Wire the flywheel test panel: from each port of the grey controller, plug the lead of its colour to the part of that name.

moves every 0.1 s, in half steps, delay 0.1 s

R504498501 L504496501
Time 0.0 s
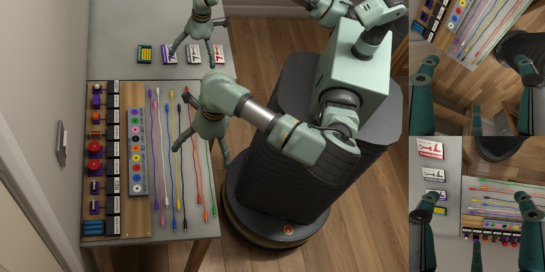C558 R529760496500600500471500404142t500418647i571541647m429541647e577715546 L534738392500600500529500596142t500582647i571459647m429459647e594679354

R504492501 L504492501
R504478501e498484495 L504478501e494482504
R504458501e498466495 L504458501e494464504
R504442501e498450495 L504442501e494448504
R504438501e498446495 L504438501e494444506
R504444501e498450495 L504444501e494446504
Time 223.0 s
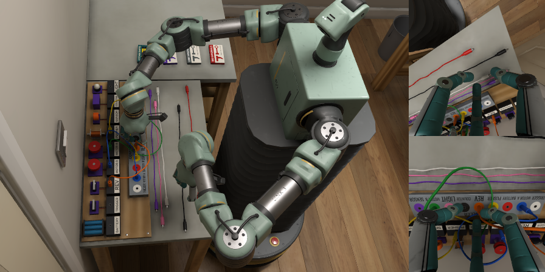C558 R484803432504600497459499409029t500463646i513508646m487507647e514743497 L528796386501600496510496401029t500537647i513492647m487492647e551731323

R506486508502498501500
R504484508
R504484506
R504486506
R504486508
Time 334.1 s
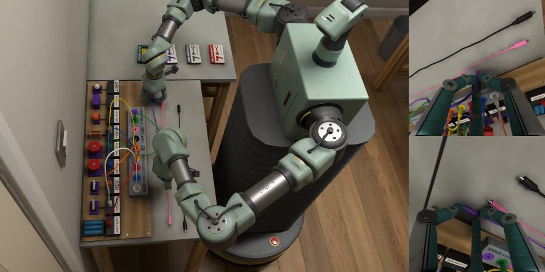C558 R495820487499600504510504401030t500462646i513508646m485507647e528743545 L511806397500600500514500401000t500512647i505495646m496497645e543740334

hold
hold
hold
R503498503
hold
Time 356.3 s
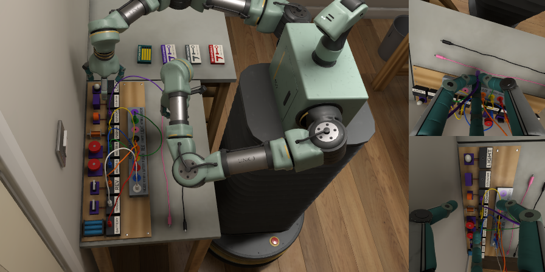C558 R456769465490600501591509459081t500452646i542524647m458524646e514709513 L515788447503600507577502437000t500512647i505495646m496497645e528752379

R530410523498514506500
R544434538497522501500
R560462552498530495500
R571480564498536493500
R578494569499540489500
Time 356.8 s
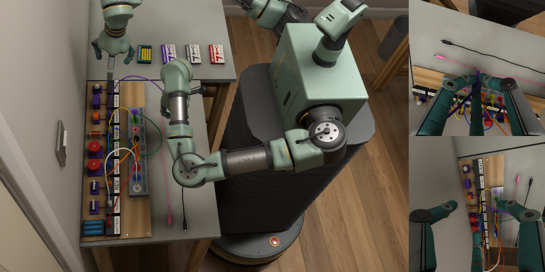C558 R468756475490599501580509441081t500452646i542524647m458524646e519701526 L515788447503600507577502437000t500512647i505495646m496497645e528752379

R579498571501542485500 L502498501
R580504570501542485500 L501498504
R580510570500542487500 L499496515
R582524570501540492500 L493496533498500499500
R581536572502540494500e540542579 L484496554
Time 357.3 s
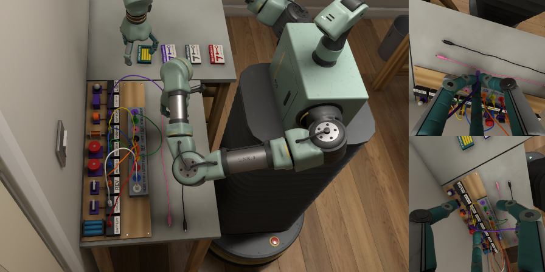C558 R486759491499600503558503419081t500452646i542524647m458524646e527702544 L514788451503600506577501437000t500512647i505495646m496497645e527752381

R578554569501540496500e542552576 L464500568498498499500
R575568566501538498500 L441502573
R570580562502536501500 L418508561
R569586557502534501500 L400510546e494464578
R567588557502534501500 L392516531e494452572
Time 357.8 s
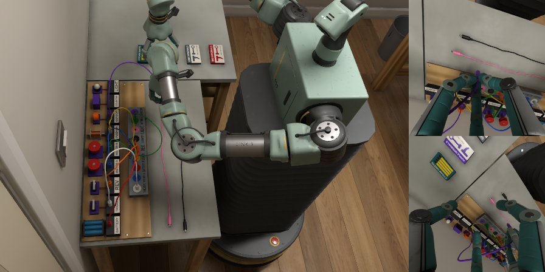C558 R500774505500600504535504406081t500452646i542524647m458524646e538715561 L500789465504600505578500437000t500512647i505495646m496497645e526747399

R568590555500534500500 L395520523e497448575
R565590556502534501500 L411524514e503460573
R560588552502530501500 L430526506e506474568
R551580543502526501500 L454522499e508486551
R540570531499518502500 L474516495
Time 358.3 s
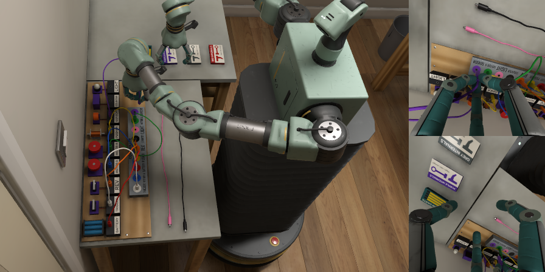C558 R514796518501600505510504401081t500452646i542524647m458524646e551726572 L480795468504600505578500437000t500512647i505495646m496497645e526739412

R526552517499512502500 L489508494
R514534507
R506516502
hold
hold
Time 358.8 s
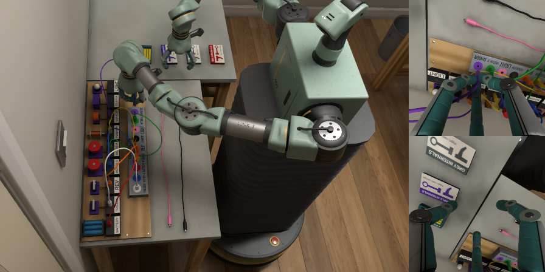C558 R516802519500600504506504400081t500452646i542524647m458524646e554730574 L479796468503600506578501437000t500512647i505495646m496497645e527739414

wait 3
R501498496
hold
hold
R501496498 L505496498
hold
hold
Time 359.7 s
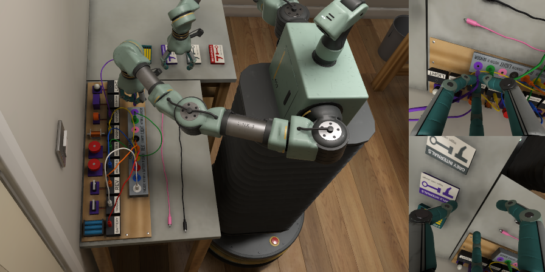C558 R516802519500600504506504400081t500452646i542524647m458524646e554730574 L479796468503600506578501437000t500512647i505495646m496497645e527739413

hold
Rt500510500i494497500m505497501
Ri497498502m503498502 L503496497
Rt500509500i497498502m503498502
Ri497498502m503498502
Ri495498501m504498501
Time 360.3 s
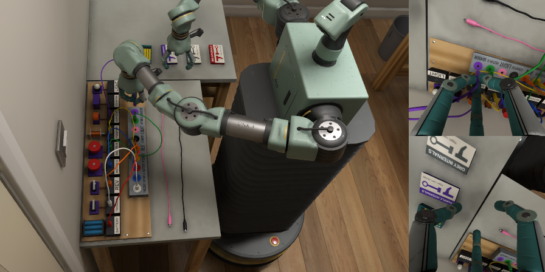C558 R516802519500600504506504400069t500462647i539522648m461522648e554730574 L479796468503600506578501437000t500512647i505495646m496497645e527739413

Ri495497501m505497501
Ri494497500m506497500
Ri494496500m506497500
Ri494496500m506497500
Ri494497500m506497500
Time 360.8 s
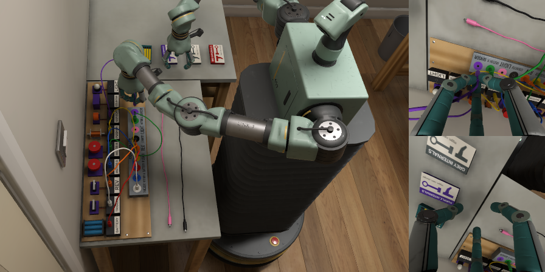C558 R516802519500600504506504400055t500463647i530517649m469518649e554730574 L479796468503600506578501437000t500512647i505495646m496497645e527739413

Ri494497500m506497500
Ri494496499m506497499
Ri494496499m506496499
Ri494496499m506496499 L505498498
Ri494497499m506497499 L505508498
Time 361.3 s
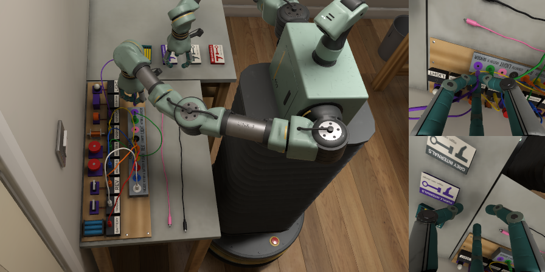C558 R516802519500600504506504400042t500463647i521512648m478513648e554730574 L479796468503600506578501437000t500512647i505495646m496497645e527739413

Ri494497499m506497499 L503518497
Ri494497499m506497499 L503530497499502502500
Rm505497499 L503534497
L505534498
Ri499499499 L503526497e506508513
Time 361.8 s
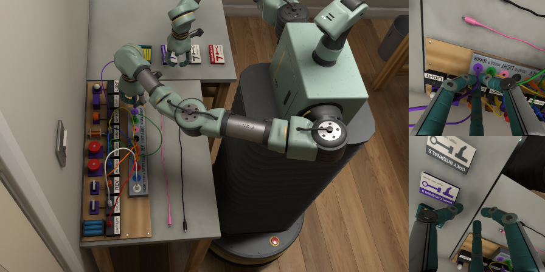C558 R516802519500600504506504400031t500463647i514508647m486509647e554730574 L479802468503600505577501437000t500512647i505495646m496497645e528742414

L503518497e504500512
L503512497
L503512497
L503516497
L503520497t500488494i488509492m511508493
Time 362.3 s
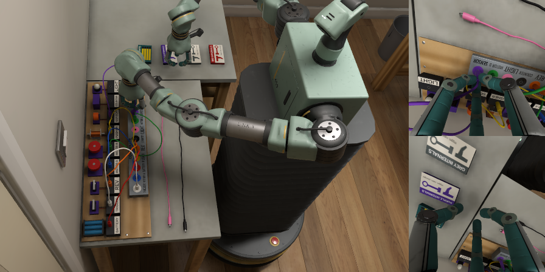C558 R516802519500600504506504400029t500463647i513507646m487508647e554729574 L479806468503600505577501437000t500512647i505495646m496497645e528743415

L503522497t500486493i486510490m513508491
L503524497m513509491
L504522499i485511490
L505518498
L505514498
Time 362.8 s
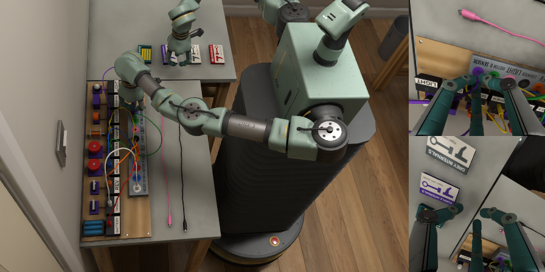C558 R516802519500600504506504400029t500463647i513507646m487508647e554729574 L479808468502600505577502437000t500512647i505495646m496496645e529744417

L505508498
L505504498
hold
L507502498
hold
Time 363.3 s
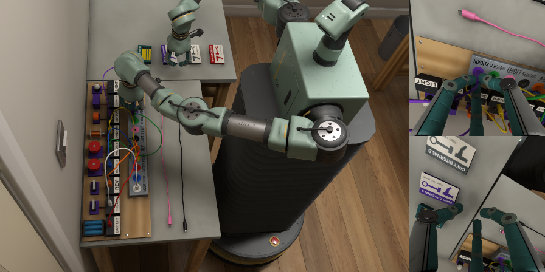C558 R516802519500600504506504400029t500463647i513507646m487508647e554730574 L479808468503600505577501437000t500512647i505495646m496496645e529743417

hold
hold
Lt500505499i504498500m496498500
hold
Lt500505499
Lt500505499i504498500m496498500
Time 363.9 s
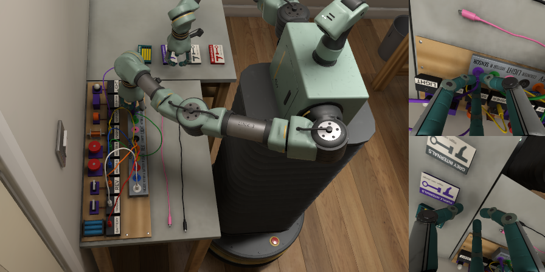C558 R516802519500600504506504400029t500463647i513507646m487508647e554729574 L479809468503600505577501437006t500515646i507493646m494495645e529744416

Lt500505499m496498500
Lt500507500i504498500m495497501
Lt500509501m495497502
Lt500510502i502500501m497499502
Lt500510501i501501501
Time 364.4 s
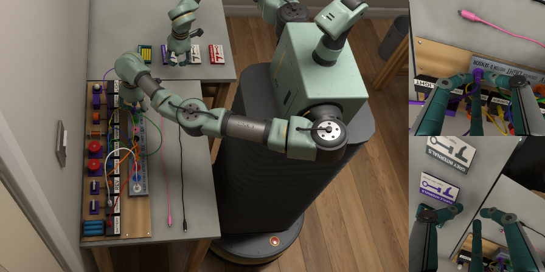C558 R516802519500600504506504400029t500463647i513507646m487508647e554729574 L479809468503600505577501437023t500528646i512491646m487491646e529744416

Lt500509501
Lt500507500m500501500
hold
hold
hold
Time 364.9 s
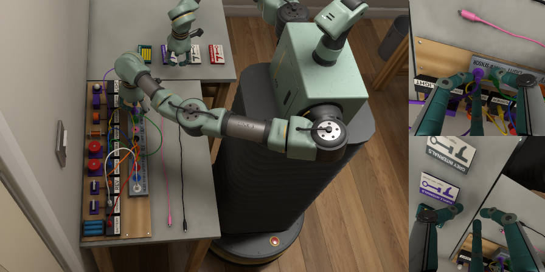C558 R516802519500600504506504400029t500463647i513507646m487508647e554729574 L479809468503600505577501437030t500538646i513492647m487492647e529744416

L506494496
L506490494
L509486492
L509484492
L509484492
L509484492497500501500
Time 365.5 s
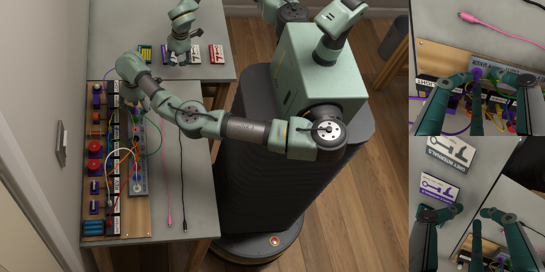C558 R516802519500600504506504400029t500463647i513507646m487508647e554729574 L480807467503600505577501437030t500538646i513492647m487492647e528744413

L508484494
L508484494
L506486494
L509486492
L509486492
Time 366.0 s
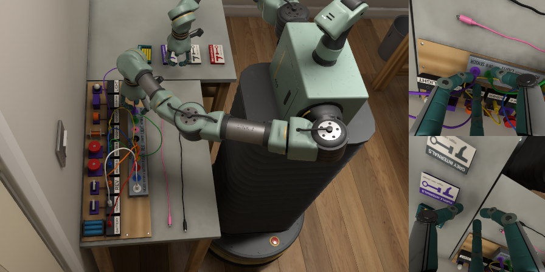C558 R516802519500600504506504400029t500463647i513507646m487508647e554729574 L481804466502600504577501437030t500538646i513492647m487492647e527743411

L508484494
L508484494
L508484494
L508486494
L508486494
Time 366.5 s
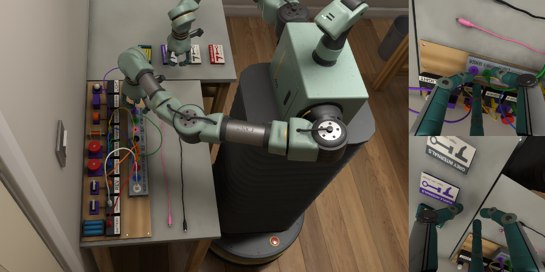C558 R516802519500600504506504400029t500463647i513507646m487508647e554729574 L482801466502600504577501437030t500538646i513492647m487492647e526742409

L508486494
L508484494499500502500
L508484494
L508484494
L507486492
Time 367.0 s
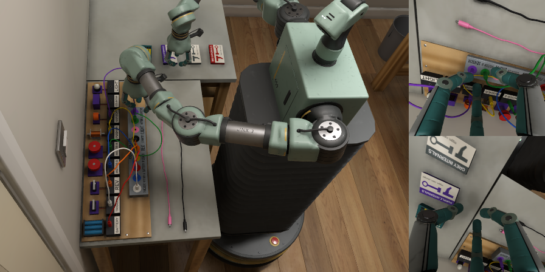C558 R516802519500600504506504400029t500463647i513507646m487508647e554729574 L483799465501600504577501437030t500538646i513492647m487492647e525740406

L506486494498500499500
L506486494
L508484494
L508484494
L508484494
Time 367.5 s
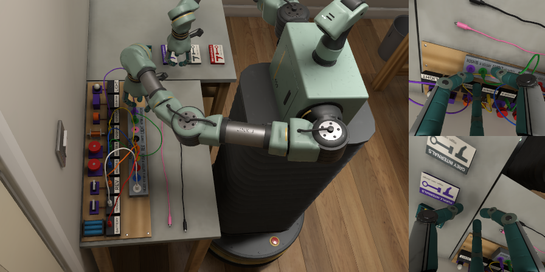C558 R516802519500600504506504400029t500463647i513507646m487508647e554729574 L484796464502600503577501437030t500538646i513492647m487492647e525739405

L508486494
L508486494
hold
hold
L503496497
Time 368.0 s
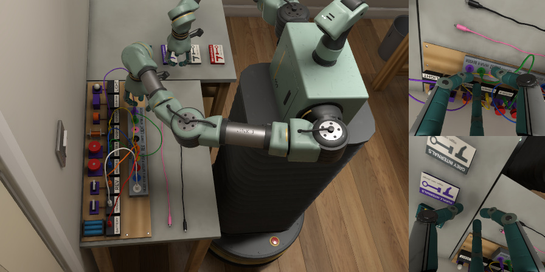C558 R516802519500600504506504400029t500463647i513507646m487508647e554729574 L485794463502600503577500437030t500538646i513492647m487492647e525738403

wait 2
L515494499
L534492501499500502500
L562488504
L587484506e501526477
L605482502e507546475
